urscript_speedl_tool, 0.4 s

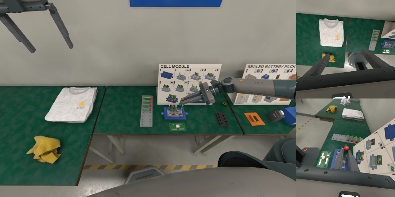R 227 597 437, -82 57 0, 0 0 100, 16. L -379 233 436, 0 100 0, 98 0 22, 128. Base. Camera 1533, 0 79 61, 100 0 0

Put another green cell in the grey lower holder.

speedl(in_tool([-0.115, 0.000, 0.079, 0.00, 0.00, 0.00]), a=5) # right
rq_move(254) # right
speedl(in_tool([0.001, 0.000, 0.001, 0.00, 0.00, 0.00]), a=5) # left
rq_move(0) # left
set_base([0.000, 0.000, 0.000])
